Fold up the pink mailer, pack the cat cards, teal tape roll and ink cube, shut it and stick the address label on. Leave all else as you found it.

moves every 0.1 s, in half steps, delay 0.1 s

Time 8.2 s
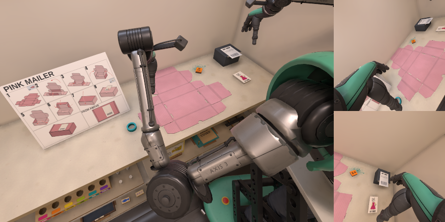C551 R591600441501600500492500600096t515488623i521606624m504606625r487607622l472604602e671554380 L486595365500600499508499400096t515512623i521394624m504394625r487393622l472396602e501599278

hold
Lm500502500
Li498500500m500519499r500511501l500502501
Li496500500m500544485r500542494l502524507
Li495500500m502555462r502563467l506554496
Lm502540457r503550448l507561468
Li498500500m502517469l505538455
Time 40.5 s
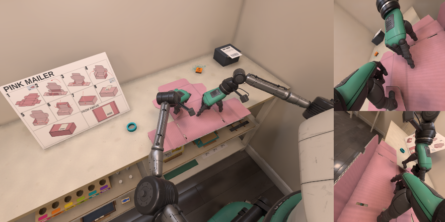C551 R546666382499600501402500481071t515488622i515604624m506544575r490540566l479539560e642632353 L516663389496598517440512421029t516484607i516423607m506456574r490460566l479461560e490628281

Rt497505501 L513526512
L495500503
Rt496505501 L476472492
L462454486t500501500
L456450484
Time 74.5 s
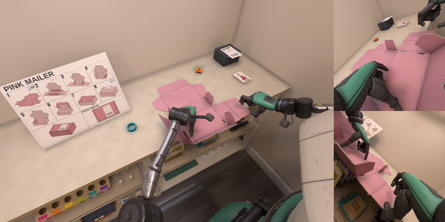C551 R590662382465588533435452559030t516516607i516578608m506544574r490540566l479539560e690597316 L526666366518598498480502402075t515516620i516396624m506456574r490460566l479461560e478632267

Li501513503
hold
hold
R499502503500500500500
hold
hold
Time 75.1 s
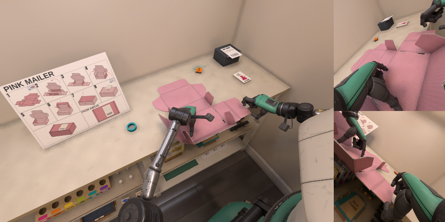C551 R591663382465587534438451561030t516516607i516578608m506544574r490540566l479539560e691598315 L526666366517598498479502402075t515516620i516396624m506456574r490460566l479461560e478632267

hold
R496528502 Li500513503
R496548502
R490546512
R485528523
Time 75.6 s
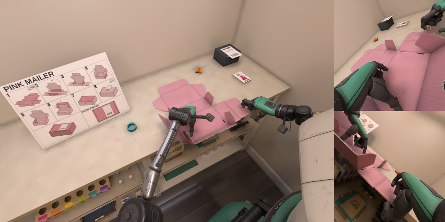C551 R591669382465587534438451561030t516516607i516578608m506544574r490540566l479539560e690602317 L526666366517598498479502402075t515516620i515396624m506456574r490460566l479461560e478632267

R483514533
R484504535499500498500
R488482526495498494500
R491460513490496489500 Li501513503
R488446499487492487500
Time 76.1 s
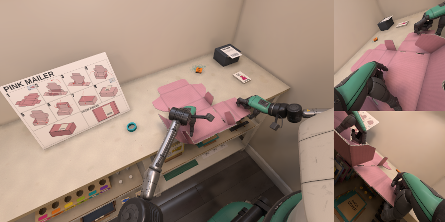C551 R588668389467589532436454561030t516516607i516578608m506544574r490540566l479539560e687600324 L526666366517598498479502402075t515516620i515396624m506456574r490460566l479461560e478632267

R484444495488488486500
R479444493488484486500
R464440487489476487500
R450440480490470489500
R442446478493466490500
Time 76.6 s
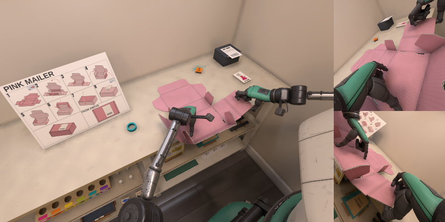C551 R582654385474595519423468555030t516516607i516578608m506544574r490540566l479539560e684590327 L526666366517598498479502402075t515516620i515396624m506456574r490460566l479461560e478632267

R443456480494462492500
R443462480496460496500 Li502513503
R440466479499460498500t500501500
R437470478500460500500
R437476478500462500500
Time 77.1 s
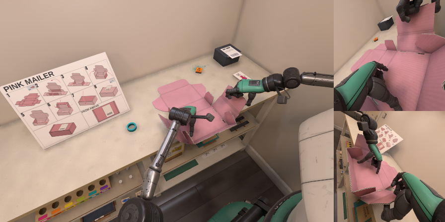C551 R568643379475597508407474526030t516516607i516578608m506544574r490540566l479539560e678600337 L526666366517598498479502402075t515516620i515396624m506456574r490460566l479461560e478632267

R436486474498462501500
R431496470500464500500
R427510467500466500500
R427526465500472500500t501500499
R429544466497480499500
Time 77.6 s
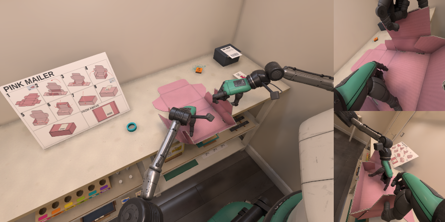C551 R551640370474597500404474495030t516516607i516578608m506544575r490540566l479539560e663615349 L526666366517598498480502402075t515516620i516396624m506456574r490460566l479461560e478632267

R438548471497486499500t501501499 Li501513503
R484514495499490498500
R528458520499492498500
R547422537503492487500
R539422538504490478500
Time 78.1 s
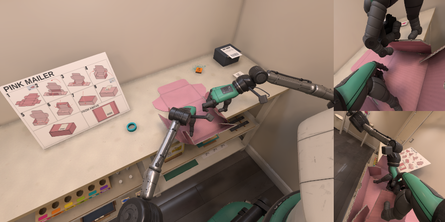C551 R547640367477597496404476484029t516517607i516578608m506544574r490540566l479539560e658617352 L526666366517598498479502402075t515516620i516396624m506456574r490460566l479461560e478632267

R519448529503494483500t500499500
R505482515
R501500506
R500502504499500498500
Li500513503
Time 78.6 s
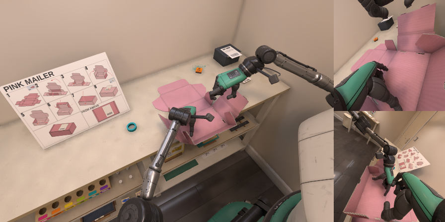C551 R551631371486599498403485480029t516516607i516578608m506544574r490540566l479539560e654615354 L526666366517598498479502402075t515516620i516396624m506456574r490460566l479461560e478632267

hold
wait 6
Rt500499501i500501501
Rt501496507i500506509m500500509 Li501513503
Rt503488514i502516516m499507529
Rt498479515i504524514m499534546
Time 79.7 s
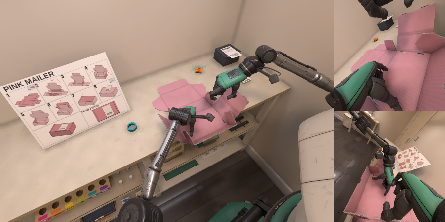C551 R551631371486599497403486480034t517514611i516582614m506543580r490540566l479539560e654615354 L526666366517598498479502402075t515516620i515396624m506456574r490460566l479461560e478632267

Rt496478509i505517507m500555539
Rt498484502i506506501m501549519
Rt500493499i504503499m501531503
Rm501514499
Rt500499500m501506500
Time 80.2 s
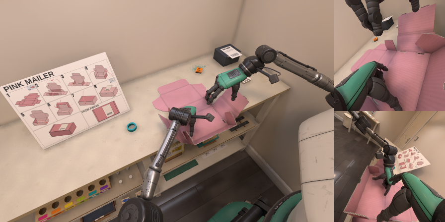C551 R551631371486599497403486480096t515489623i523604625m506602625r490540566l479539560e654615354 L526666366517598498479502402075t515516620i515396624m506456574r490460566l479461560e478632267

hold
Rt500502501i500498501m500499501
R493512526504496498500t500511501i500489501m500493500 L492538502
R488528562510492497500i500484501m500488500 L486538516
R483540587515488495500t500513501m500489500 L479538529i501512503
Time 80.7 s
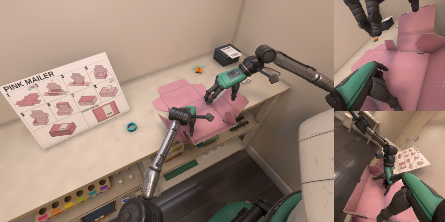C551 R551632374487599499403487478092t515493624i523598626m506602625r490540566l479539560e651616355 L526666367518598498479502402075t515517619i516398625m506456574r490460566l479461560e479632268

R483544596515486495500i500490500m500488500 L475540535
R481544597518484495500i500488500m500488500 L479538524i498505501
R481542597518484495500i500487500m500488500 L488536504i496501500
R482542594518486495500t499501498i500488500m500488500 L493526495i494499499
R482542594518486495500t500506499i500488500m500488500e442492514 L494512496t501500500i494498499
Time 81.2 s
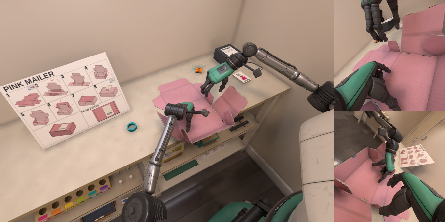C551 R547641398490599512407495464061t515504625i523578625m506582626r490540566l479539560e637619359 L524665371519598499478503403070t512516620i521407627m506456574r490460566l479461560e480631270

R487532572513490496500t500509500i500490500m500488500 L494496501i493499499
R493514535t500510500i500495500m500493500 L494480501t502499502i493500499
Rt500511500i500497500m500494500 L499476498t503497503i494501499
Rt500511500 Li498495499
R502500499501500502500t500512500 Lt501498501i501491498
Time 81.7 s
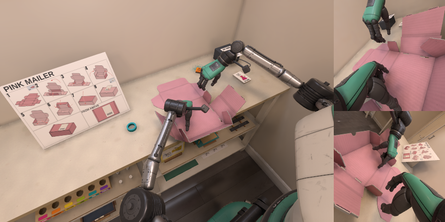C551 R545646410492598519409500458034t515518625i523567625m506568626r490540566l479539560e631617361 L522662371517598494479498402068t514514622i512405626m506456574r490460566l479461560e480629272

Rt500507498i500496499m500495498r500500499l500500499 Li503491498
Rt500502500i501500500m500499500r499500500l501500500 L498502501
Rt500504500i500499500m500499500l501500500
R501500497t501512498i499496499m500496499r500500498l500500499
Rt500501500i500501500m500501500r501500500l500500501
